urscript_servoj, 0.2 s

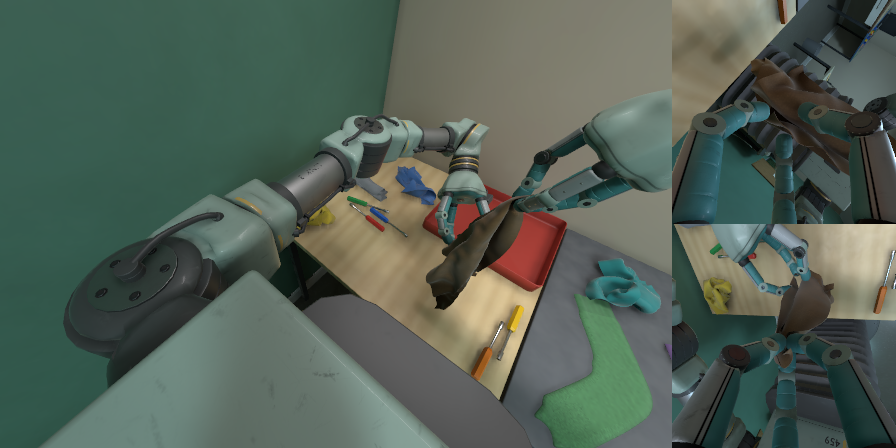R joints 113 28 -82 104 -93 96 3, 433 -13 370, 3 37 -93, -66 -69 -30, 2, tips 0 -6 148, 7 7 148, -7 8 147. L joints 87 11 -100 45 -84 138 -106, 473 29 192, -76 -41 -50, 18 -88 43, 32, tips 0 24 146, 21 -12 147, -21 -12 147. Torso joints 361. Base. Camera 86 49 591, 49 41 -77, 64 -77 0
servoj([1.9735, 0.4869, -1.4365, 1.8205, -1.6154, 1.6772, 0.0480]) # right
rq_move(252) # right
set_thumb([0.000, -0.006, 0.148]) # right
set_index([0.007, 0.007, 0.148]) # right
set_middle([-0.007, 0.008, 0.147]) # right
servoj([1.5111, 0.1856, -1.7392, 0.7859, -1.4731, 2.4137, -1.8544]) # left
rq_move(197) # left
set_thumb([0.000, 0.024, 0.146]) # left
set_index([0.021, -0.012, 0.147]) # left
set_middle([-0.021, -0.012, 0.147]) # left
set_torso([0.361])
set_base([0.000, 0.000, 0.0000])

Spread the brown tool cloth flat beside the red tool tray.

rq_move(255) # right
set_thumb([0.000, 0.008, 0.140]) # right
set_index([-0.008, -0.005, 0.138]) # right
set_middle([0.006, -0.003, 0.138]) # right
